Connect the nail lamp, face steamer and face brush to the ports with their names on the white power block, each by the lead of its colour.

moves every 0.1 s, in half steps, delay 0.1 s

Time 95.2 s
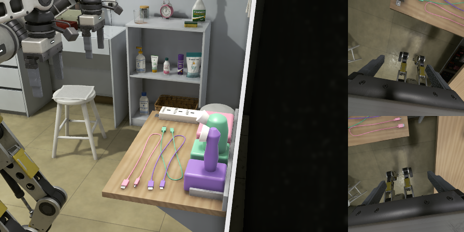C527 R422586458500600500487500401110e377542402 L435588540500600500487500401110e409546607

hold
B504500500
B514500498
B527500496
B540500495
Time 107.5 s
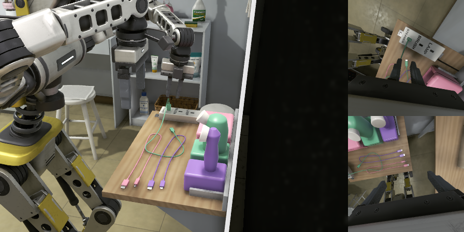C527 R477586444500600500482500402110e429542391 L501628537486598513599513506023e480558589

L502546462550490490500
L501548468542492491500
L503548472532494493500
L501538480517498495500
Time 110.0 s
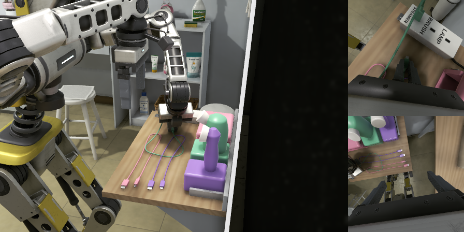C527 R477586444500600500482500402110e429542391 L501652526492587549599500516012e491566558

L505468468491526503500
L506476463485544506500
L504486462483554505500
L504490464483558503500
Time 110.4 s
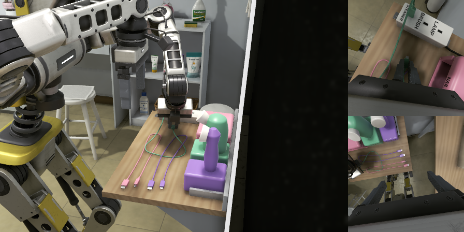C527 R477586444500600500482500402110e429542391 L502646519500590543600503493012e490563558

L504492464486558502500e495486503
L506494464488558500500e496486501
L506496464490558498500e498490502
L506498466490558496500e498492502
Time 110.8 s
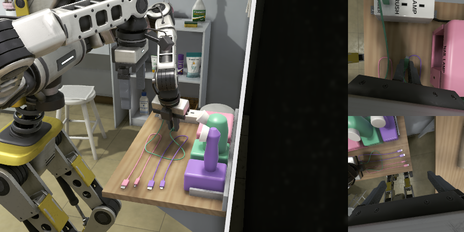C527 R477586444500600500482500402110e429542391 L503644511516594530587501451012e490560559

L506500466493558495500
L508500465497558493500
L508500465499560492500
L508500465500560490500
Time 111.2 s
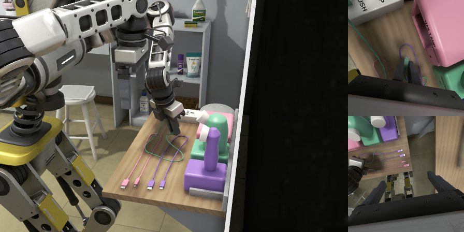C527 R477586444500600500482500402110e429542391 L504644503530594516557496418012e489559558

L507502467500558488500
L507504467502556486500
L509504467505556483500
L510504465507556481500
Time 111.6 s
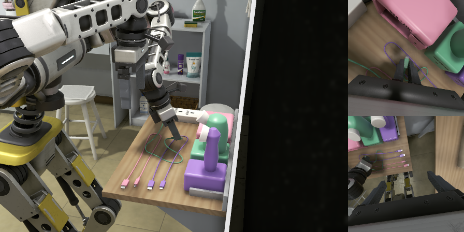C527 R477586444500600500482500402110e429542391 L506645496543590501516494402012e489559557

L510506463509550483500
L512508463507540485500
L516508466504524488500
L516506474501510494500
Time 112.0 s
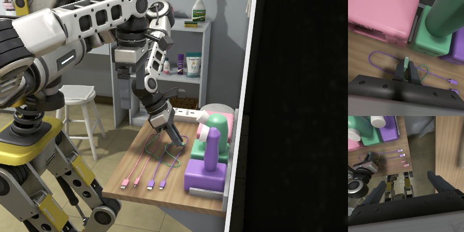C527 R477586444500600500482500402110e429542391 L508646488552584489481499402012e489560552

L511504484500502500500
L505504495
L500502498500500500500
L500500500
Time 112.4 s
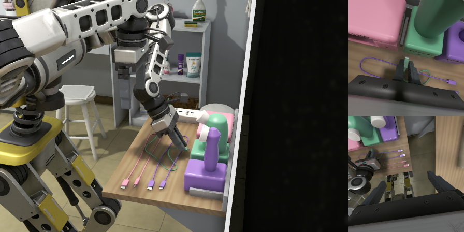C527 R477586444500600500482500402110e429542391 L510647485553584488479500402012e489561551

hold
hold
hold
L502500490502500502500
L502500478502498502500e497498471
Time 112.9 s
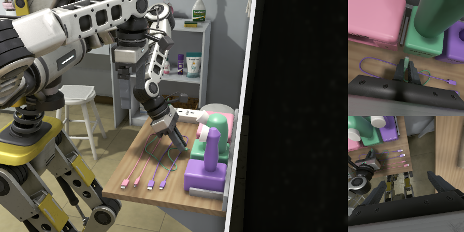C527 R477586444500600500482500402110e429542391 L510647485553584489479500402012e489561550

L501500468502498502500
L501500468
L502500476
L502500486
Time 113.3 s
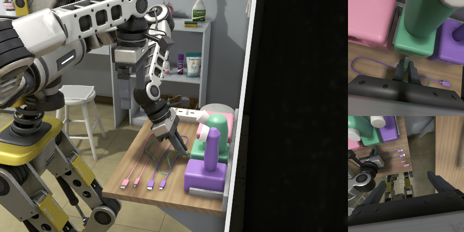C527 R477586444500600500482500402110e429542391 L510647478552585490480501402012e489561544

L503500492
L503500496
L507500497
L512500498
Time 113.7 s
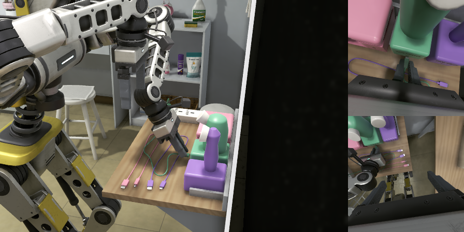C527 R477586444500600500482500402110e429542391 L511647477552585490480501402012e489561543

L514500498
L516500499
L523500498
L529500497
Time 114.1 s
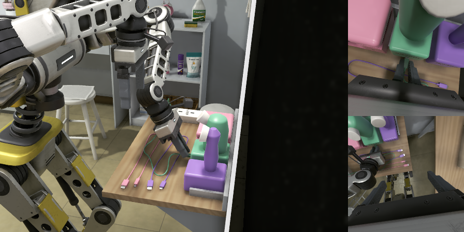C527 R477586444500600500482500402110e429542391 L513647477551586490480501402012e489562543

L531500495
L529500495
L531500495
hold
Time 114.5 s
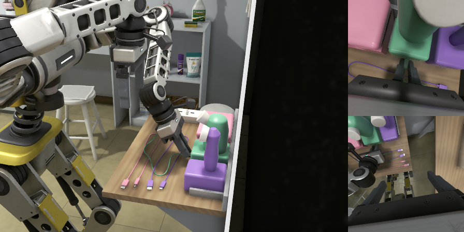C527 R476586444500600500482500402110e429542391 L513647477549586491479501402012e489562543

hold
L523500496
L514500498
L497500506497500493500
L479500515
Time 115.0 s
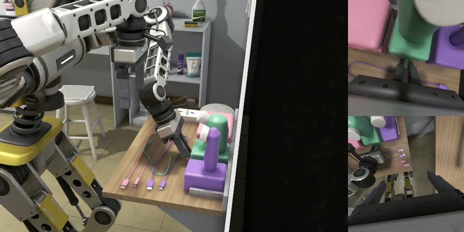C527 R477586444500600500482500402110e429542391 L513647477551586490480501402011e489562544

L477500531498502498500
L485500540
L500500538
L503500541
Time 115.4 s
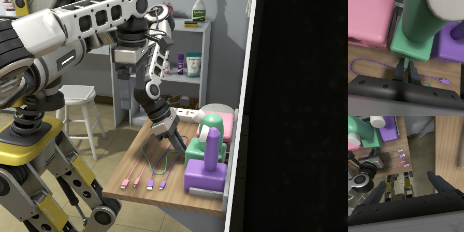C527 R477586443500600501482501402110e429542391 L510647480551584484475497403012e490561549

R499498506 L503500543508492499500
L503500543
hold
R502502498 L503504505
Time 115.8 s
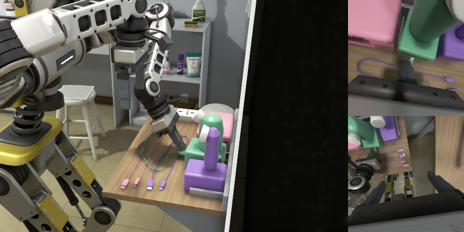C527 R477586445500600500482500402110e429542391 L510647486552584487477499403000e489560552

hold
hold
hold
hold
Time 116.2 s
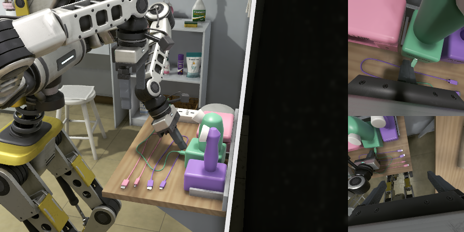C527 R477586444500600500482500402110e429542391 L511647486552585488478500402000e489560551

L498488502500506500500
L496478501498512498523
L497478493499520496500
L498484486499528494500
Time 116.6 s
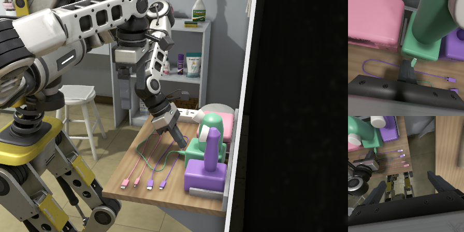C527 R477586444500600500482500402110e429542391 L510644486552584485472500404023e489558554

L495492481499532494500
L495500481499528494500
L498508486499520496500
L502516490500512498500
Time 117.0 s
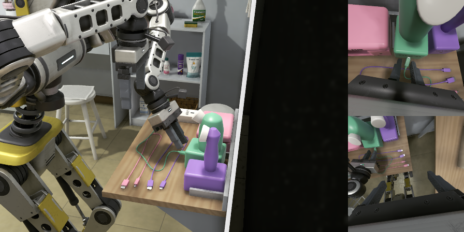C527 R477586444500600500482500402110e429542391 L509643482552581473452501412023e489558556

L503520494
L503520496
L504514499
L502508500
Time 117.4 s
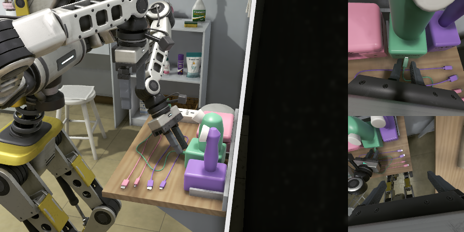C527 R477586444500600500482500402110e429542391 L510647481551581472449502414023e490560554

hold
hold
L500500500500500500477
hold
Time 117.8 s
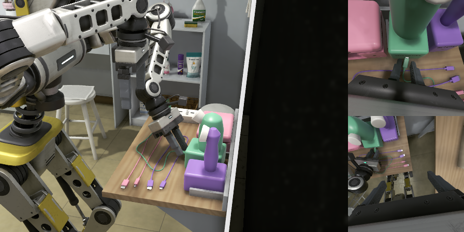C527 R477586444500600500482500402110e429542391 L510648481551581472449502414023e490561554

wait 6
L502500502
hold
hold
L500500500503486505500
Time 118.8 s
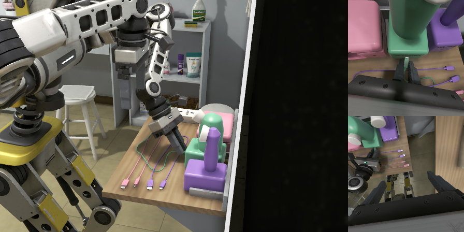C527 R477586444500600500482500402110e429542391 L510648481551581471449501414012e490561555

L500498498506474511500
L501498496508470513500
L503498496506472513500
L505498497503480509500
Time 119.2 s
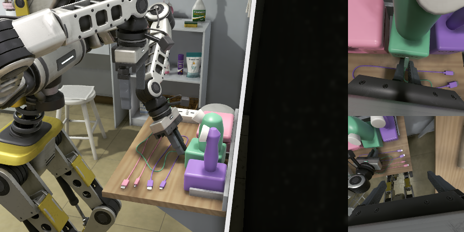C527 R477586444500600500482500402110e429542391 L510647480548586484465502406012e489560548

L509500497
L511500496500494500500
L511500492500492498500
L514500490500490498500
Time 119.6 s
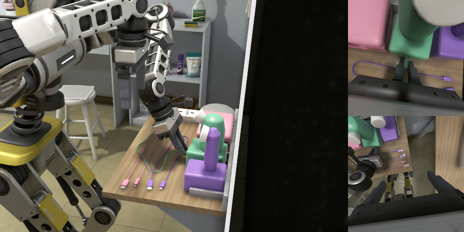C527 R477586444500600500482500402110e429542391 L511647479546588488472502404012e489561546

L512500490500490500500
L511500492500492500500
L515500492
L519500495498498498500
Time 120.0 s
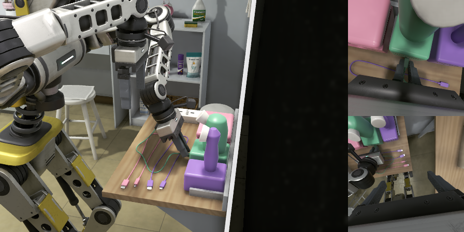C527 R477586444500600500482500402110e429542391 L512647477547588492479502402012e489562543

L523500498
L525500498
L527500496
hold
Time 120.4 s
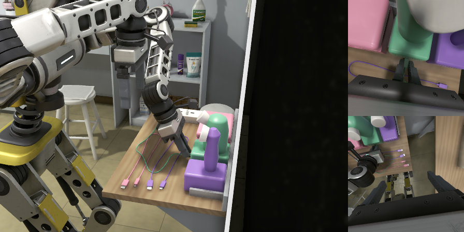C527 R477586444500600500482500402110e429542391 L513647477546589492479502402012e489562543

hold
L516500499
L506500501
L502500500
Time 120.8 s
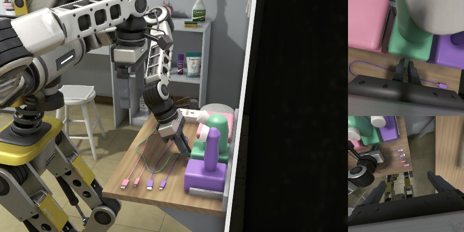C527 R477586444500600500482500402110e429542391 L513647477546588492479502402012e489562544

L500500500501500496512
L500500500500500498500
hold
hold
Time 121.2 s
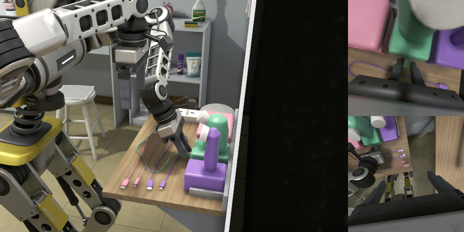C527 R477586444500600500482500402110e429542391 L513647477548587492479502402024e489562543

L498498500e497492495
L488484500
L476468496498496502500
L467462489485480504500
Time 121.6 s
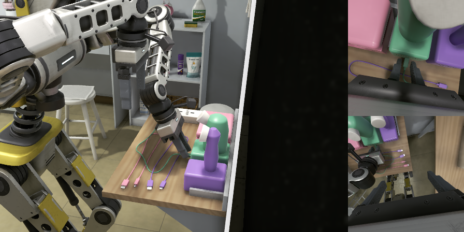C527 R477586444500600500482500402110e429542391 L511645477548587492480502402024e488559543

L464464484472462508503
L470474485464446512500
L480486487457436517500
L486492490454434519500
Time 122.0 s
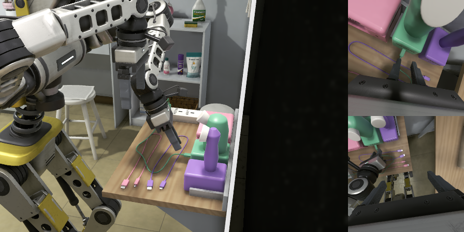C527 R477586444500600500482500402110e429542391 L504638474545589487512480403027e488559546

L487494490456434519500
L487494490458434520500
L488494488460432522500
L488494488460432524500e506518515
